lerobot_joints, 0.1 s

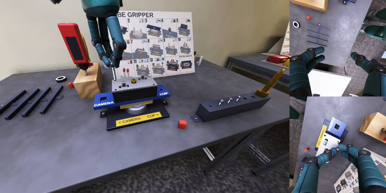R joints 96 17 -68 75 87 -96 32, 444 78 152, -1 -4 -100, 72 70 -3, 6, tips 0 -10 144, 12 9 144, -12 16 146. L joints 125 99 -101 124 -66 89 -106, 332 328 277, 0 -1 -100, -88 -47 0, 66, tips 0 42 142, 12 -41 143, -12 -41 142. Torso joints 483. Base. Head 0 38. Camera 195 0 232, 79 0 -61, 0 -100 0
{"right_j1.pos": 96.2, "right_j2.pos": 16.9, "right_j3.pos": -68.3, "right_j4.pos": 74.7, "right_j5.pos": 86.8, "right_j6.pos": -96.1, "right_j7.pos": 32.4, "right_grip.pos": 5, "right_thumb_x.pos": 0.0, "right_thumb_y.pos": -10.2, "right_thumb_z.pos": 144.3, "right_index_x.pos": 11.5, "right_index_y.pos": 9.4, "right_index_z.pos": 144.1, "right_middle_x.pos": -11.5, "right_middle_y.pos": 16.0, "right_middle_z.pos": 146.4, "left_j1.pos": 124.9, "left_j2.pos": 99.4, "left_j3.pos": -101.1, "left_j4.pos": 123.9, "left_j5.pos": -65.7, "left_j6.pos": 88.8, "left_j7.pos": -106.1, "left_grip.pos": 52, "left_thumb_x.pos": 0.0, "left_thumb_y.pos": 41.9, "left_thumb_z.pos": 141.8, "left_index_x.pos": 11.5, "left_index_y.pos": -40.7, "left_index_z.pos": 142.5, "left_middle_x.pos": -11.5, "left_middle_y.pos": -40.7, "left_middle_z.pos": 142.3, "t1.pos": 483.2, "forward.pos": 0.0, "left.pos": 0.0, "turn_left.pos": 0.0, "pan.pos": -0.1, "tilt.pos": 37.8}

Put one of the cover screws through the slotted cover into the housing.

{"right_j1.pos": 95.9, "right_j2.pos": 16.9, "right_j3.pos": -68.5, "right_j4.pos": 74.7, "right_j5.pos": 86.6, "right_j6.pos": -95.9, "right_j7.pos": 32.4, "right_grip.pos": 2, "right_thumb_x.pos": 0.0, "right_thumb_y.pos": -8.3, "right_thumb_z.pos": 143.6, "right_index_x.pos": 11.5, "right_index_y.pos": 6.7, "right_index_z.pos": 142.9, "right_middle_x.pos": -11.5, "right_middle_y.pos": 16.1, "right_middle_z.pos": 146.3, "left_j1.pos": 124.9, "left_j2.pos": 99.4, "left_j3.pos": -101.1, "left_j4.pos": 123.9, "left_j5.pos": -65.7, "left_j6.pos": 88.8, "left_j7.pos": -106.1, "left_grip.pos": 52, "left_thumb_x.pos": 0.0, "left_thumb_y.pos": 41.3, "left_thumb_z.pos": 141.1, "left_index_x.pos": 11.5, "left_index_y.pos": -40.2, "left_index_z.pos": 142.5, "left_middle_x.pos": -11.5, "left_middle_y.pos": -41.3, "left_middle_z.pos": 143.1, "t1.pos": 483.2, "forward.pos": 0.2, "left.pos": -0.2, "turn_left.pos": 0.0, "pan.pos": -0.1, "tilt.pos": 37.8}
